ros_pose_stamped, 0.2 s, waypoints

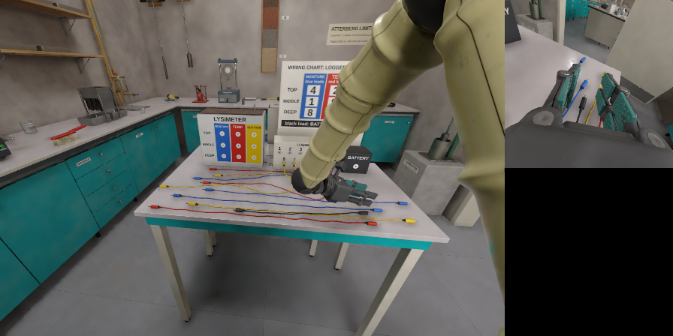R 707 -312 935, 23 -91 -33, -97 -24 0, 39. Base. Camera 141 9 1319, 88 9 -47, 10 -99 0
pose: {position: {x: 0.7068, y: -0.3117, z: 0.9349}, orientation: {x: 0.644, y: -0.502, z: 0.456, w: 0.355}}
gripper: {position: 0.0388}
base: {forward: 0.0000, left: 0.0000, turn_left: 0.000}

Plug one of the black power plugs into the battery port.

pose: {position: {x: 0.7015, y: -0.3175, z: 0.9187}, orientation: {x: 0.636, y: -0.512, z: 0.446, w: 0.365}}
gripper: {position: 0.0413}
base: {forward: 0.0001, left: 0.0000, turn_left: 0.000}
